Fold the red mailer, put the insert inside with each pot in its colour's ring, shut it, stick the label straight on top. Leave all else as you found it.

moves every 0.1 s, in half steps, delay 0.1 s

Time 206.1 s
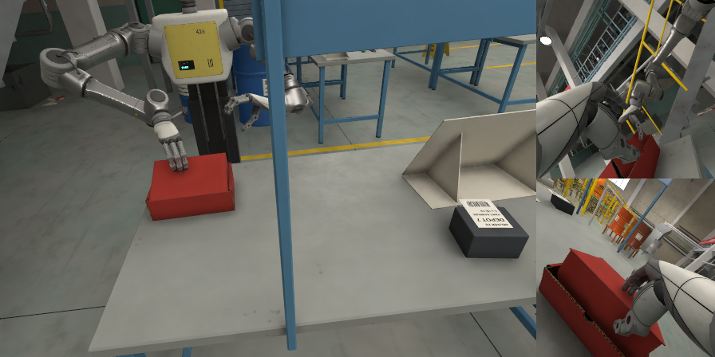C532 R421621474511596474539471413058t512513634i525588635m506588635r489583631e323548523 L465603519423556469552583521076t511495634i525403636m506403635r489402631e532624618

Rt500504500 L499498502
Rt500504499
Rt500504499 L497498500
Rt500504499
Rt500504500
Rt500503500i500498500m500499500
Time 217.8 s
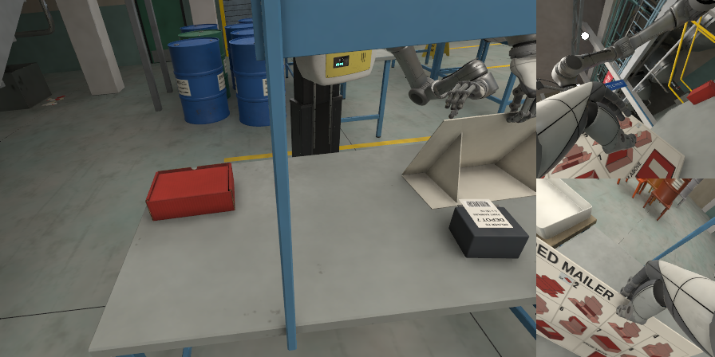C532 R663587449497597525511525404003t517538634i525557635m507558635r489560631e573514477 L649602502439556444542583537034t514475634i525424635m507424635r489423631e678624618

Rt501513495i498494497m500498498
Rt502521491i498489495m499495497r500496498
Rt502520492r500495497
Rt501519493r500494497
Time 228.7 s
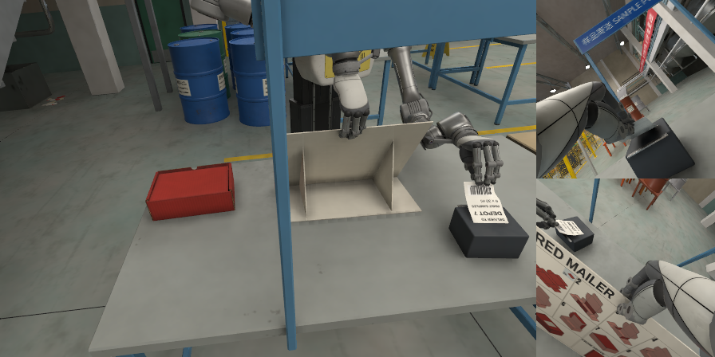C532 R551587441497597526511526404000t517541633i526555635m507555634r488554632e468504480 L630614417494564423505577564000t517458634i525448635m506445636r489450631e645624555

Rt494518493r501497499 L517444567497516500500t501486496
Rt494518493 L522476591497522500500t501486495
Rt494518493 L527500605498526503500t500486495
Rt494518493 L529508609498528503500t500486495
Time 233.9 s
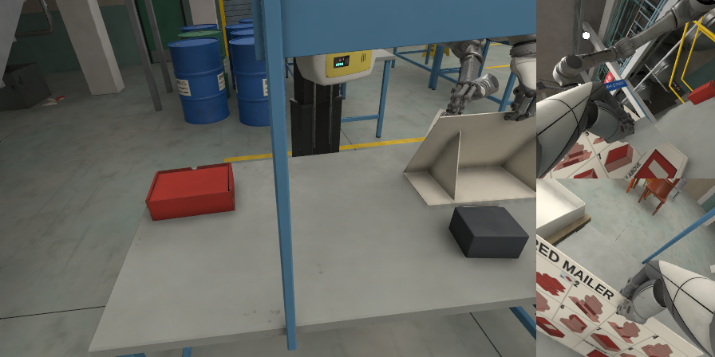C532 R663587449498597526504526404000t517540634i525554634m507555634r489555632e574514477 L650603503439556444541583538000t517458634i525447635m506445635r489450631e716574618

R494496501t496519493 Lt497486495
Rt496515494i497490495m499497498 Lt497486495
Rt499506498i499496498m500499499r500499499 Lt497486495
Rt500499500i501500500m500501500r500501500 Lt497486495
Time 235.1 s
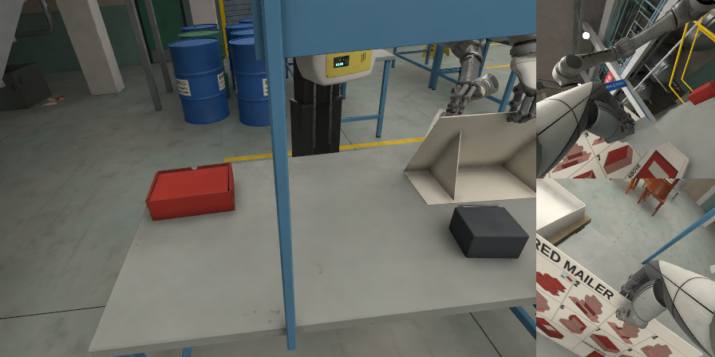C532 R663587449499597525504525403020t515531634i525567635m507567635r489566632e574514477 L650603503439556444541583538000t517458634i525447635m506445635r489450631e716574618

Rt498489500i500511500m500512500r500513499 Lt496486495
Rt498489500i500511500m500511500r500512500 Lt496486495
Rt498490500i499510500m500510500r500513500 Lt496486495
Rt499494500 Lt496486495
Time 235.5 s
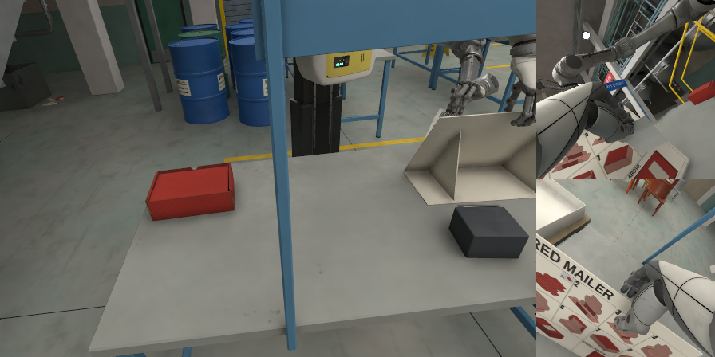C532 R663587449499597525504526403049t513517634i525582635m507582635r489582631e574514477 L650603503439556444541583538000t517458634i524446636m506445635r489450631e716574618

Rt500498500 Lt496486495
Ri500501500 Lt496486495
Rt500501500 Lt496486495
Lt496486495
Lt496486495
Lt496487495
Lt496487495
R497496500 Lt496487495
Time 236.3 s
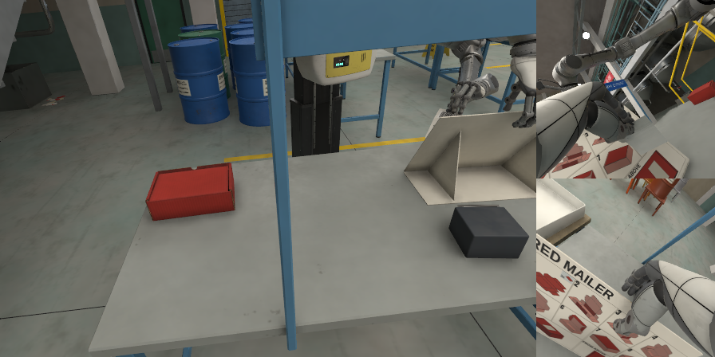C532 R663587449499597525504526403057t513514634i525587635m507587635r489587631e574514477 L650603503439556444541583538000t517458634i524446636m506445635r489450631e716574618

R496476495 Lt496487495
R497454490e507482510 Lt496487495
R497440488 Lt496487495
R495442486 Lt495487495
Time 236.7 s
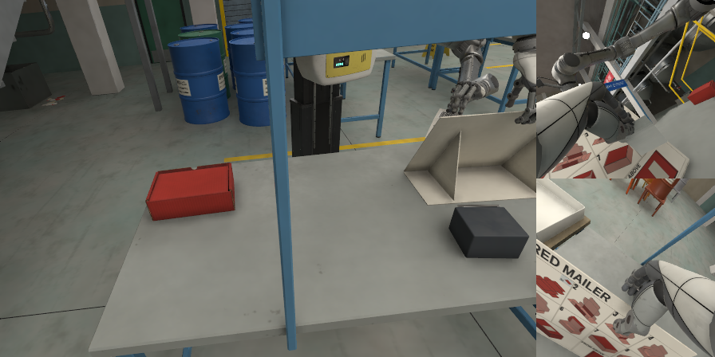C532 R663582448499597525504526403057t513514634i525587635m507587635r489587631e574512478 L650603503439556444541583538000t517458634i524446636m506445635r489450631e716574618

R480460473500486500500 Lt495487495
R465482457500472500500 Lt495487495
R455494447500464500500 Lt495487495
R453496446500462497500 Lt495487495
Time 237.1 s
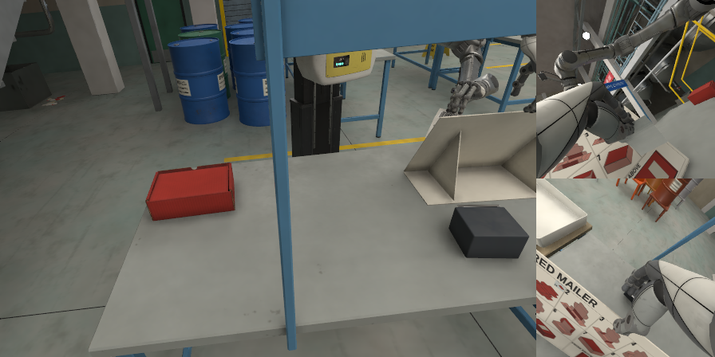C532 R660574442496597525514526404057t513514634i525587635m507587635r489587631e570509476 L650603503438556444541583538000t517458634i524446636m506445635r489450631e716574618

R452508450500462497500e453512470 Lt495487496
R452518454498464499500 Lt495487496
R453530463498464499500 Lt495487496
R453540470500464497500 Lt495487495
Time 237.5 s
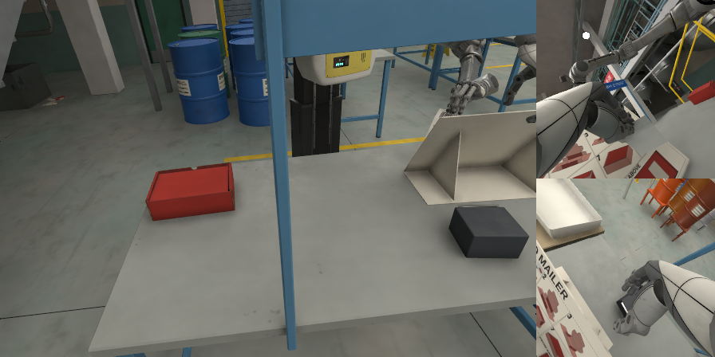C532 R650576431490597523540525412057t513514634i525587635m507587635r489587631e559511469 L650603503439556444541583538000t517458634i524446636m506445635r489450631e716574618

R452548474500464497500 Lt495487495
R454552481500462497500 Lt495487495
R457556488498462499500 Lt495487495
R456556492498464499500 Lt495487495
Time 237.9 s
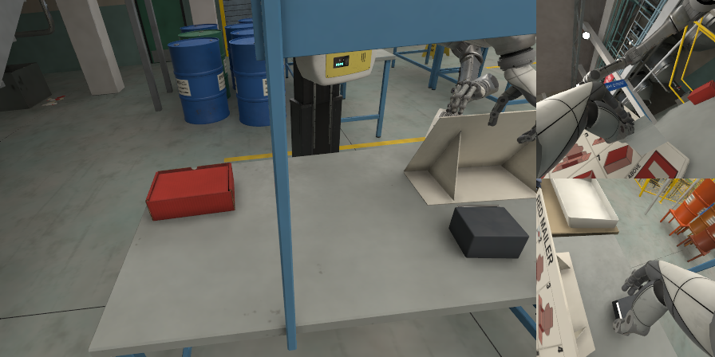C532 R641586425485597518563524426057t513514634i525587635m507587635r489587631e547518463 L650603503439556444541583538000t517458634i524446636m506445635r489450631e716574618

R454556491500464497500e462534484 Lt495487495
R456552490501464498500e467534488 Lt495487495
R468534493500478500500 Lt495487496
R485510497500492500500 Lt495487496
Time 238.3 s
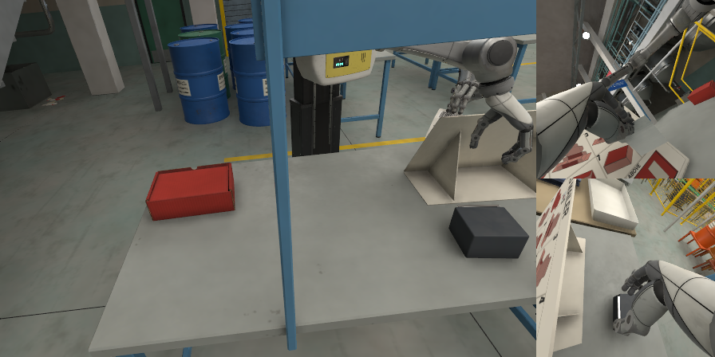C532 R632598423482597513581523446057t513514634i525587635m507587635r489587631e538525460 L650602503439556444541583538000t517458634i524446636m506445635r489450631e716574619

R496500502 Lt495487495
Lt495487495
Lt495487495
Lt495487496
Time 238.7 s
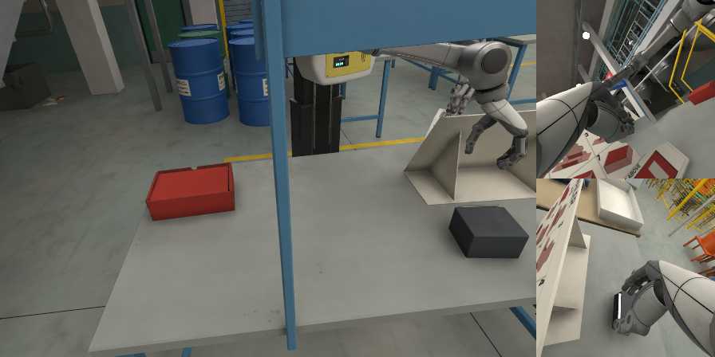C532 R630600422481597513583523449057t513514634i525587635m507587635r489587631e537526459 L650603503438556444541583538000t517458634i524446636m506445635r489450631e716574619

Lt495487496
R496498499 Lt495487495
Lt495487495
Lt495487495
R496498502 Lt495487496
Lt495487496
Lt495487495 B500499500
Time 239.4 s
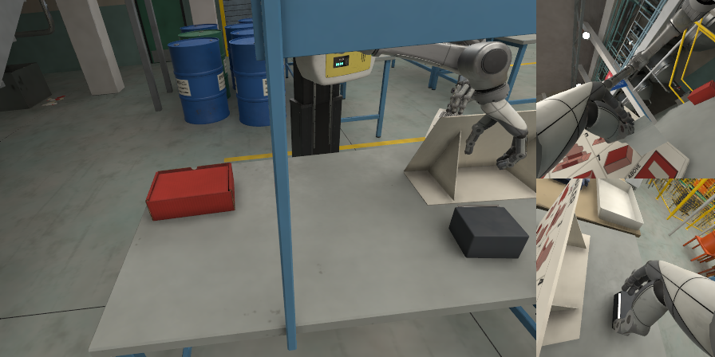C532 R630600422481597513583523449057t513514634i525587635m507587635r489587631e537526459 L650603503439556444541583538000t517457634i524446636m506445635r489450631e716574619

Lt495487495 B498496500
Lt495488495 B495492500
Lt495488495 B492487501
Lt495487496 B489482501
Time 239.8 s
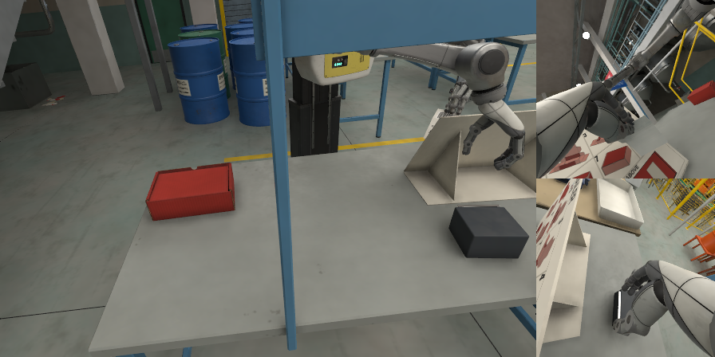C532 R628600422481597513583523449057t513514634i525587635m507587635r489587631e534526459 L648603503438556444541583538000t517458634i524446636m506445635r489450631e714574619

Lt495487496 B486477501
Lt495487496 B484473500
Lt495487495 B482469500
Lt495487495 B479464501
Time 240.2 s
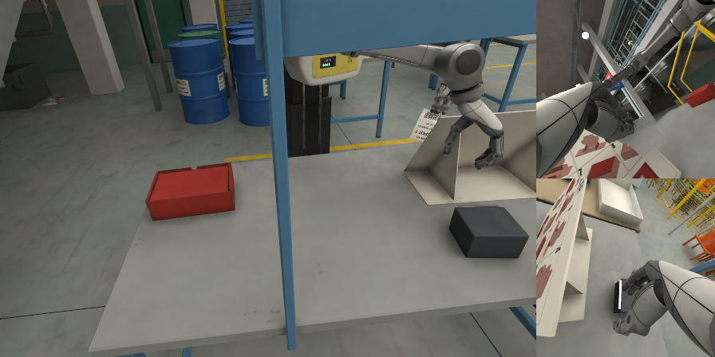C532 R616600424481597513583523449057t513514634i525587635m507587635r489587631e524526460 L636602505439556444541583538000t517457634i524446636m506445635r489450631e704574620

Lt495487495 B476460502
Lt495488495 B475456501
Lt495488495 B473453501
Lt495487496 B470450501
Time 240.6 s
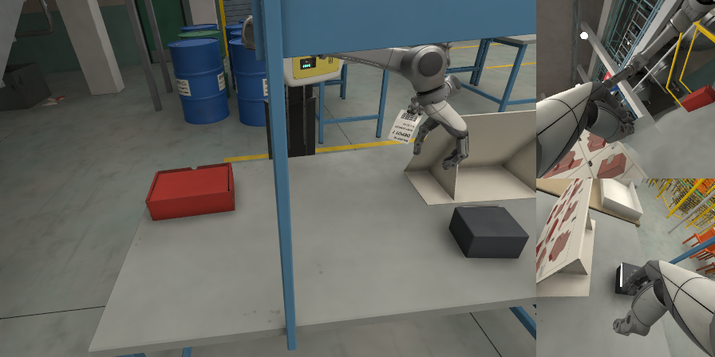C532 R596600426481597512583523449057t513514634i525587635m507587635r489587631e505526462 L616602507439556444541583538000t517458634i524446636m506445635r489450631e685574623

Lt495487496 B468447501
Lt495487496 B467444502
Lt495487495 B466441502
Lt495487495 B465439501
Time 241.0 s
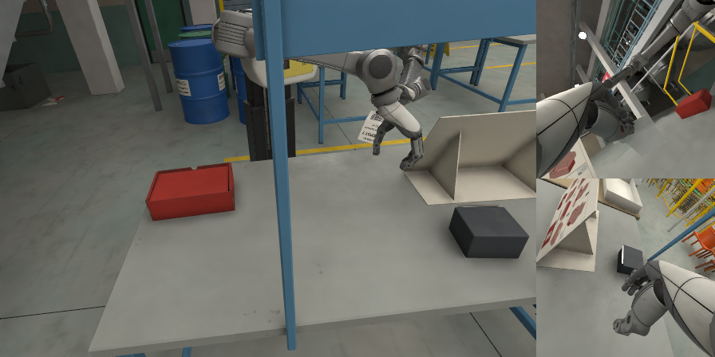C532 R571600429481597512583523450057t513514634i525587635m507587635r489587631e480526465 L590603510439556443541583538000t517457634i524446636m506445635r489450631e658574626

Lt495487495 B464438501
Lt495488495i499505498 B463437502
Lt495488496 B462436502
Lt495487496 B461435502
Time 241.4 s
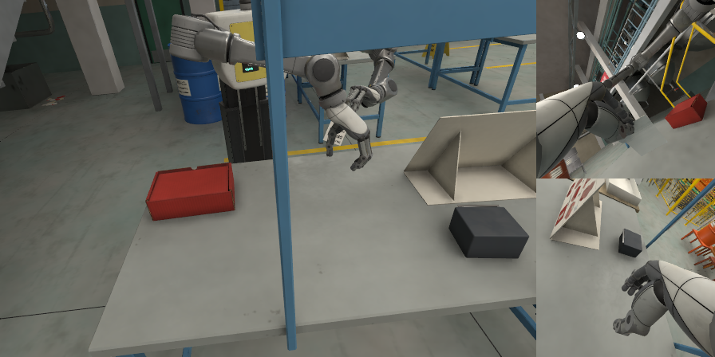C532 R541600432481597512584523450057t513514634i525587635m507587635r489587631e450526468 L560603514439556443540583538000t517458634i524446635m506445635r489450631e628574630

Lt495487496i500503499 B461434502
Lt495486495 B462434502
Lt495487495 B462435501
Lt495487495 B462436501
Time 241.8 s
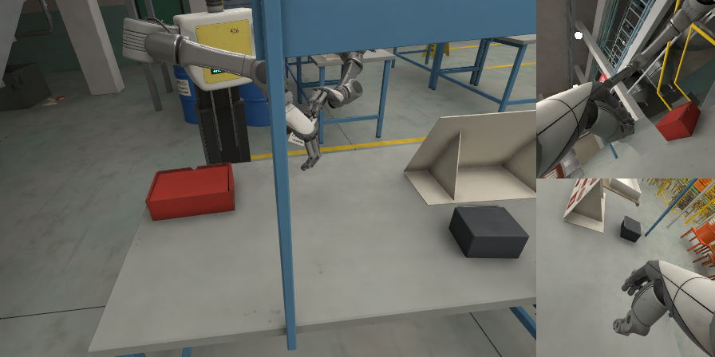C532 R509600436481597512584523451057t513514634i525587635m507587635r489587631e419526471 L528602517440556443540583538000t517458634i525446636m506445635r489450631e596574634

Lt495487495 B463437502
Lt495487496 B464438502
Lt495487496 B464439502
Lt495487495 B466442501
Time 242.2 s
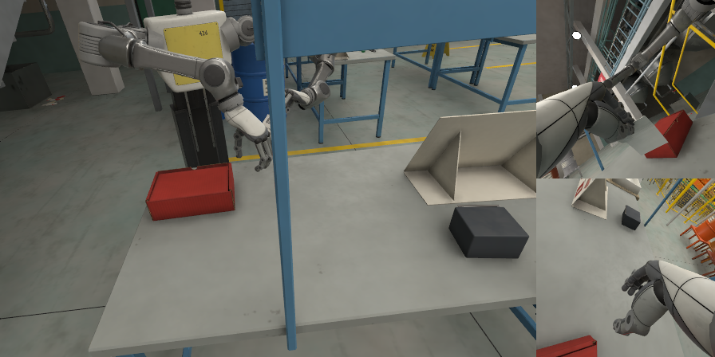C532 R479600439481597512584523451057t513514634i525587635m507587635r489587631e388526473 L497603520440556443540583539000t517458634i525446635m506445635r489450631e564574637

Lt495487495 B468445501
Lt495487495 B469447501
Lt495487495 B471450502
Lt495487495 B473454502
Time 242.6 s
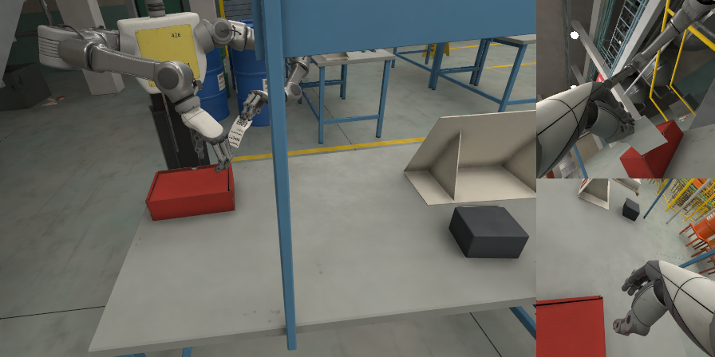C532 R453600441481597512584523451057t513514634i525587635m507587635r489587631e361526475 L471603523440556442540583539000t517458634i525446636m506445635r489450631e537574640

Lt495487495 B475458501
Lt495487496 B477461501
Lt495487496 B480465501
Lt495487496 B482469501
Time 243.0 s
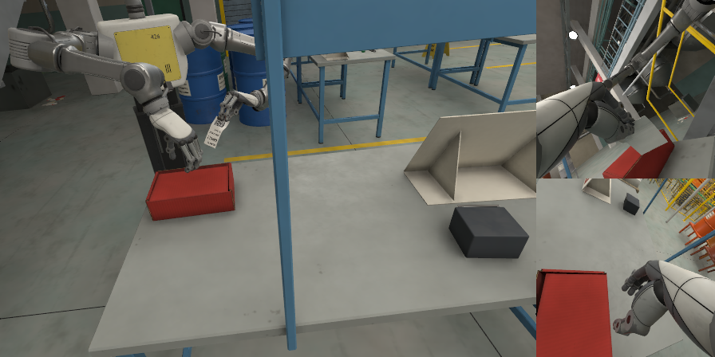C532 R433600443481597512585523452057t513514634i525587635m507587635r489587631e341526477 L450602525441556442540583539000t517458634i525446636m506445635r489450631e515574642

Lt495487495 B484474500
Lt495487495 B487478500
Lt495487495i499504498 B490483500
Lt495487495 B493488501
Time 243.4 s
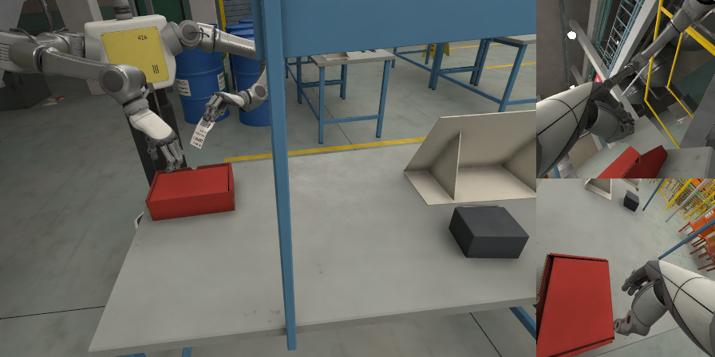C532 R421600444481597512585523452057t513514634i525587635m507587635r489587631e327526478 L438602526441556442540583539000t517458634i525446636m506445635r489450631e502574643

Lt495487495 B496493501
Lt495487495
Lt495487495i499503499
Lt495486495
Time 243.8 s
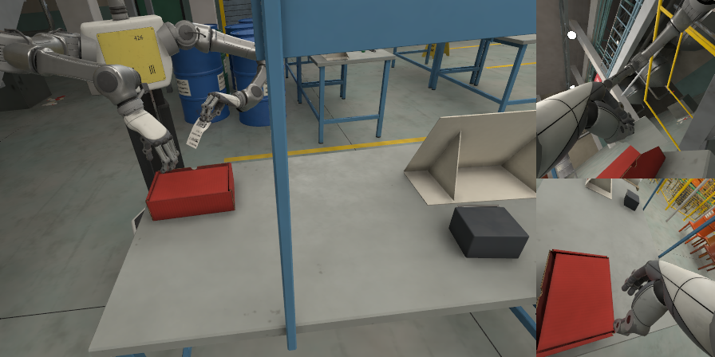C532 R418600444481597512585523452057t513514634i525587635m507587635r489587631e324526478 L435603526441556442540583539000t517458634i525447635m506445635r489450631e497574644

Lt495486495
Lt495487496
Lt495487495
Lt495487495
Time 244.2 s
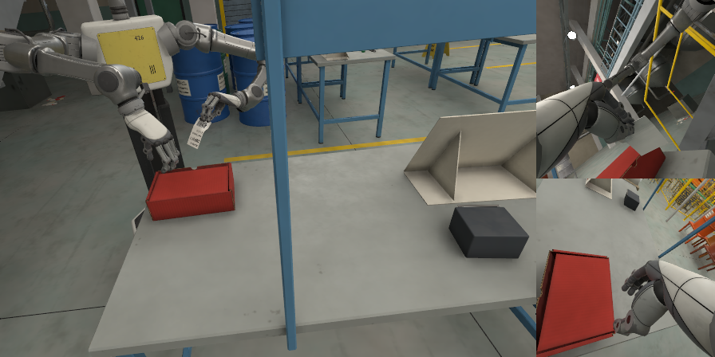C532 R418600444481597512585523452057t513514634i525587635m507587635r489587631e324526478 L436603526441556442540583539000t517458634i525446635m506445635r489450631e498574644

Lt495487495
Lt495487495
Lt495487495
Lt495487495
R479508495500492500500 L494496481501490498500t495487496
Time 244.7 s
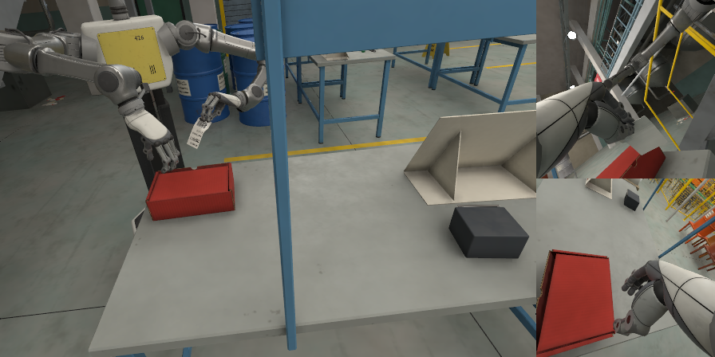C532 R418600444481597512585523452057t513514634i525587635m507587635r489587631e324526478 L436603526441556442540583539000t517458634i525446635m506445635r489450631e498574644

R456524482498480499500 L490496450505476496500t495487496
R439538472500472497500 L485494429508468493500t495487495
R434542464501470498500 L484494424508464493500t495487495
R444542481500470500500 L485494422505462494500t495487495
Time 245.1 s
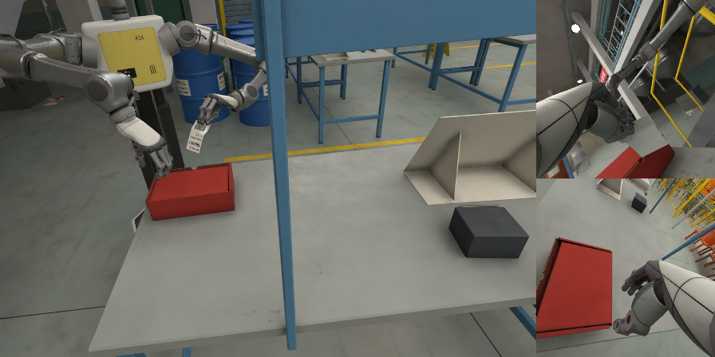C532 R411605441480598509590522463057t513514634i525587635m507587635r489587631e317530477 L435602517450559436536581547000t517458634i525446636m506445635r489450631e495582641

R459540515498470499500 L490498423504462495500t495487495
R479526549498470499500e474510498 L489500424500462497500t495487495
R498512570498470499500e488502499 L487502426497460498500t495487495
R508502560500476500500 L489506424493460500500t495487496
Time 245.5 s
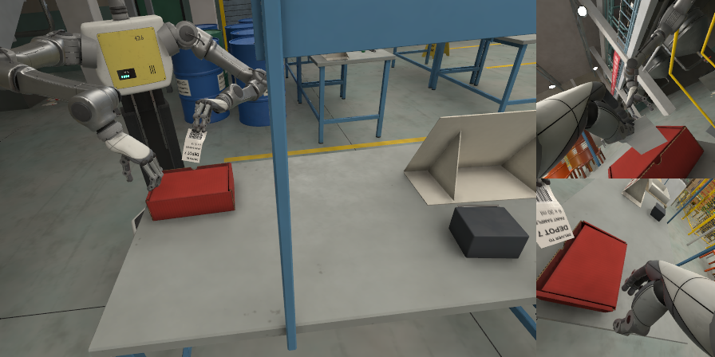C532 R403613442479598503596521484057t513514634i525587635m507587635r489587631e310535476 L433602500470562428524578557000t517458634i525446636m506445635r489450631e481606632

R505498531 L487512423488462499500t495487496
L487516423486464499500t495487496
L487516426484464501500t495487495i499504498
R499498502501500498500 L488518429483464503500t495487495
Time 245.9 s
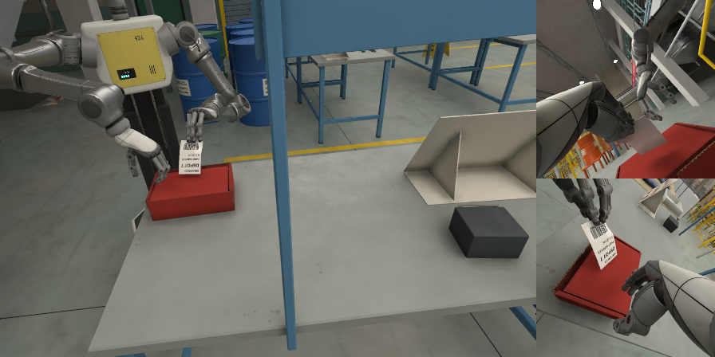C532 R404614450479598501598521494057t513514634i525587635m507587635r489587631e309535476 L432605483490557418509582556000t517458634i525446636m506445635r489450631e451629618

L487518431482464501500t495487495
L486514448487472501500t495487495
L491508476t495487495
Lt495487495
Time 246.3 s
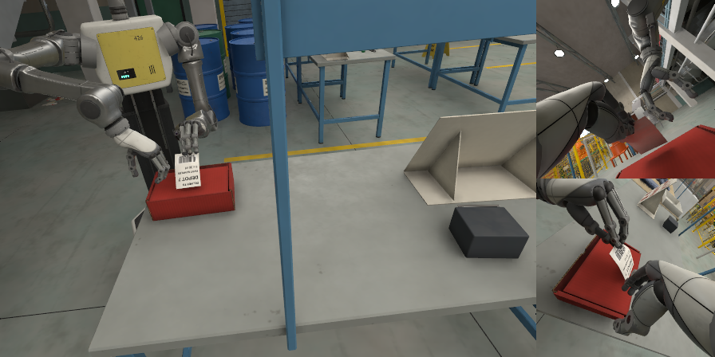C532 R404614450480598501598520494057t513514634i525587635m507587635r489587631e309535476 L430608468508548413496588548000t517458634i525447635m506445635r489450631e414637604

Lt495487496
Lt495487496
Lt495486495
R499498502 Lt495486495
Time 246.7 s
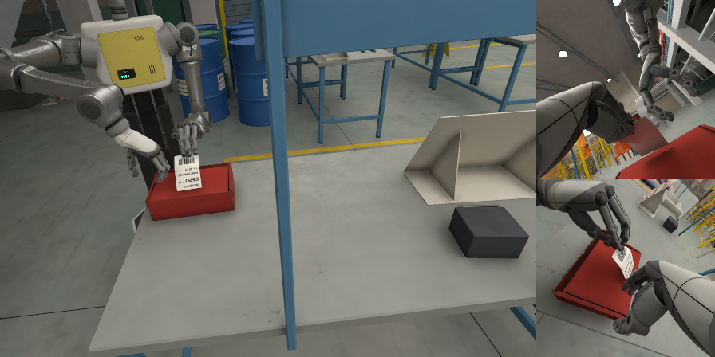C532 R404614450480598501598521494057t513514634i525587635m507587635r489587631e309535476 L430608468510547413495588547000t517458634i525447635m506445635r489450631e411637603

R500498503 L497498500t495486495
Lt495487495
Lt495487495
Lt495486495
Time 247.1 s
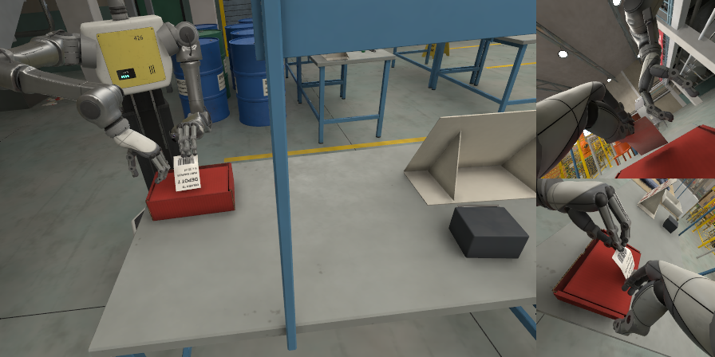C532 R404614450480598502598520494057t513514634i525587635m507587635r489587631e309535476 L430608467510547413495588547000t517458634i525447635m506445635r489450631e410636603

Lt495486495
L501500506499498502500t495486495e503500500
L504506511498496509500t495486495
L507516518498494513500t495486495
L504524518t495486495e475502514
